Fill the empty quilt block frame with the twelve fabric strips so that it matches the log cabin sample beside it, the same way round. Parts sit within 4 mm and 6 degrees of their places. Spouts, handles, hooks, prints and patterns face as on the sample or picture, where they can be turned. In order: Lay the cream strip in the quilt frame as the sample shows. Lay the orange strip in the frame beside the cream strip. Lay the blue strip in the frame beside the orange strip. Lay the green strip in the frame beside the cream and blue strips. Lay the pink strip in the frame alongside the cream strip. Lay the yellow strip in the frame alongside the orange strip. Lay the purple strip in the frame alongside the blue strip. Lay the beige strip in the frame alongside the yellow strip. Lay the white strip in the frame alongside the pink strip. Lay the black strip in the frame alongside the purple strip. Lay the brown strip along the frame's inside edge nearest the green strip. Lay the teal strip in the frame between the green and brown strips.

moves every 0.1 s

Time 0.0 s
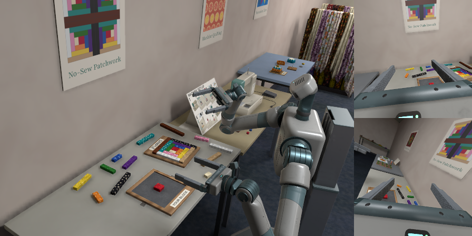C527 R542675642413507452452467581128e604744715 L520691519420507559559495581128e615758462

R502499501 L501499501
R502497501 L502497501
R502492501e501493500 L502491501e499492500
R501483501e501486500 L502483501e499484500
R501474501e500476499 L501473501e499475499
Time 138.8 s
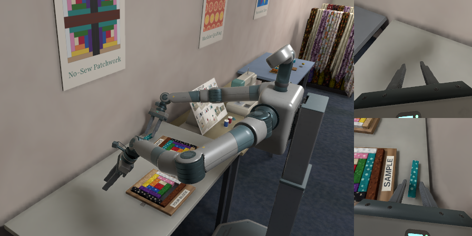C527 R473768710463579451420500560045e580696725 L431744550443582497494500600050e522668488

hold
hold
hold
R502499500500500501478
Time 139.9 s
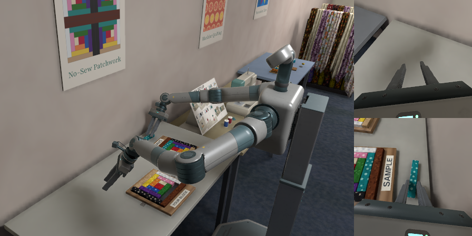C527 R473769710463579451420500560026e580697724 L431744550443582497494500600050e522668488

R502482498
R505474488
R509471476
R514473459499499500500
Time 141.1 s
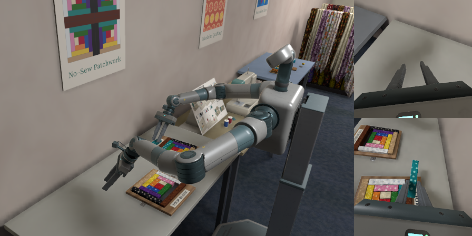C527 R485754670464579450419499559026e588693736 L431744550443582497494500600050e522667488

R522494429499498500500
R522494429
R521494429
R521494430500498500500
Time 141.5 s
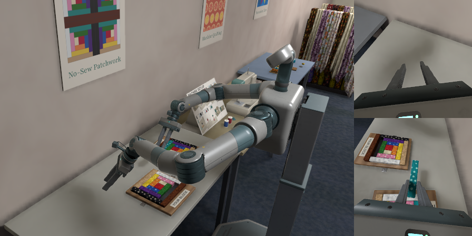C527 R493752645464579449418500557026e584693731 L431744550443582497494500600050e522667488

R521496430
R522497430500498500500
R522497429
R522498430
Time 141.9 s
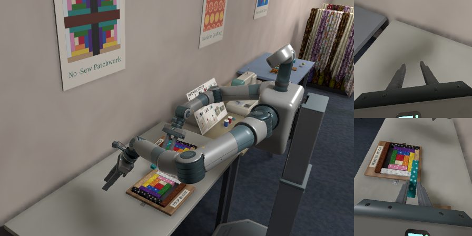C527 R499752623466579449417500556026e578695722 L431744550443582497494500600050e522667488

R521499430499499500500
R521501430
R521502430499498501500
R521503433
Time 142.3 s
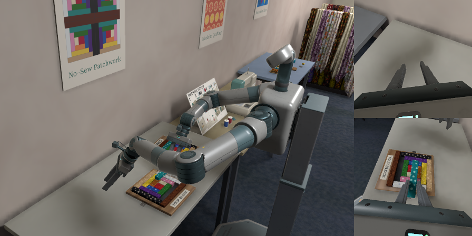C527 R506752601466579448416500555026e572698709 L431744550443582497494500600050e522667488

R519505438e483510454
R516509448
R512512461
R509515476500500500500
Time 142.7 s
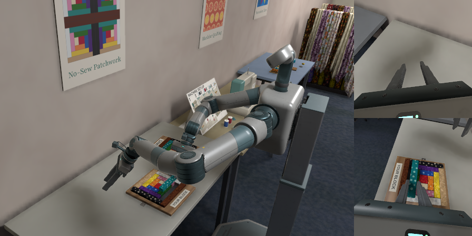C527 R511755583466578448416500554026e568702697 L431744550443582497494500600050e522668488

R506516488
R503513496
R502510500
R501505500
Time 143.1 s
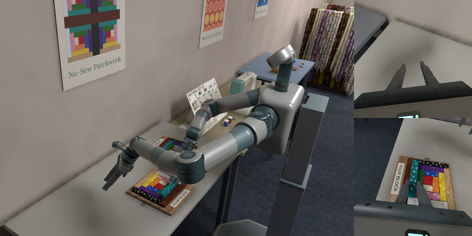C527 R512759580466578448416500554026e568705694 L431744551443582497494500600050e522668488

hold
R501500500
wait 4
R501499501
hold
hold
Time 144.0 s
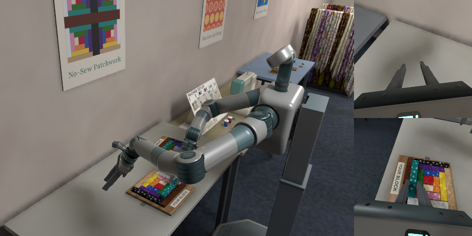C527 R512760580466578448416500554026e568706693 L431744550443582497494500600050e522668488

R500499501501500500500
R499500500502500499500
R499503499503500499500
R499506499503500498500
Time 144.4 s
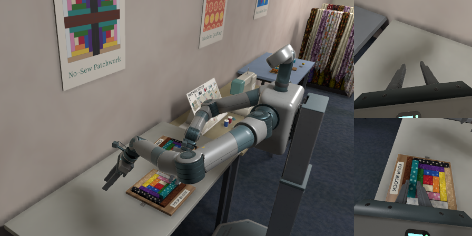C527 R512761580467580449416500554026e568705693 L431744550443582497494500600050e522668488

R500510500
R501512501
R502511501
R502508501
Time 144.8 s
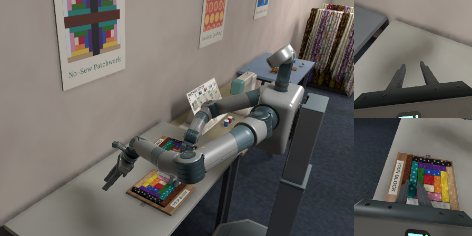C527 R511764579468580450416500554026e568706691 L431744550443582497494500600050e522668488

R503506502
hold
hold
hold
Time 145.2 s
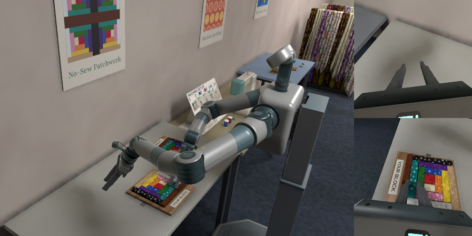C527 R511766579468580450416500554026e568707691 L431744550443582497494500600050e522668488

hold
R502499503499500501500
R503499503498500502500
R503499504497500502500
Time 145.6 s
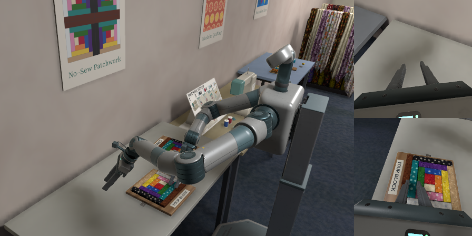C527 R511766579467579449416500554026e569708692 L431744550443582497494500600050e522668488

hold
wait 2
R502499503
hold
R502499503501501500510
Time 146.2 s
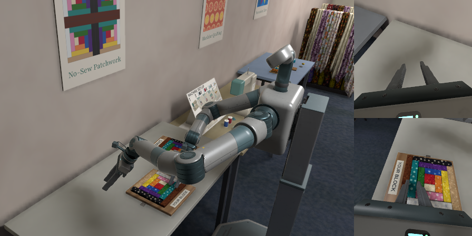C527 R512765579466578447416500554026e570709693 L431744550443582497494500600050e522668488

R502499503501500500508
R502499502501500500500
hold
hold
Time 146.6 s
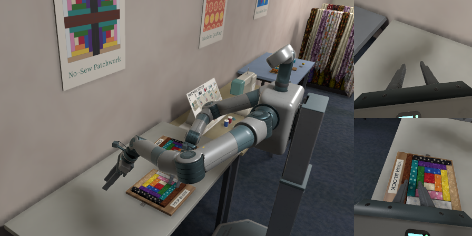C527 R512766580466578448416500554034e570709693 L431744551443582497494500600050e522668488

hold
hold
hold
R501492501
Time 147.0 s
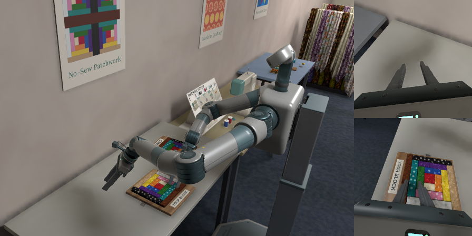C527 R512766580466578448416499554034e570709693 L431744550443582497494500600050e522668488

R501484501
R502473502
R504465503500500500526
R508457509
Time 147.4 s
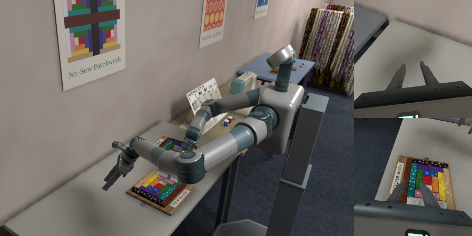C527 R512759581466578448416499554052e568706694 L431744550443582497494500600050e522668488

R512452516e495472520
R518452526e499470530
R522457532e504474535
R523466534e508481535
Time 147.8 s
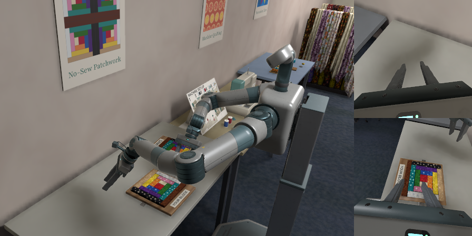C527 R517743589466578448416499554060e568697702 L431744550443582497494500600050e522667488

R522476531e510487531
R517484524
R513490518
R508494511
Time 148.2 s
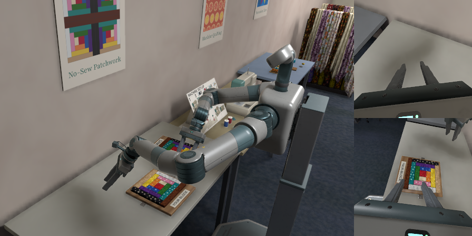C527 R522738596466578448416499554060e571694711 L431744551443582497494500600050e522667488

hold
R503498502
hold
hold
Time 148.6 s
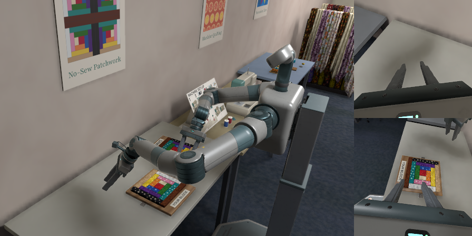C527 R522738597466578448416499554060e571693713 L431744550443582497494500600050e522667488

hold
hold
hold
hold
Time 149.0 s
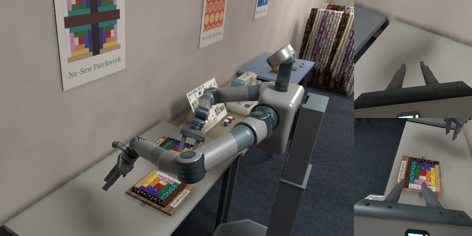C527 R522738597466578448416499554060e571693713 L431744550443582497494500600050e522667488

hold
hold
hold
hold
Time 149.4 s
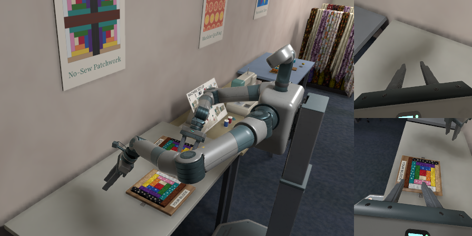C527 R522738597466578448416499554060e571693713 L431744550443582497494500600050e522667488

done
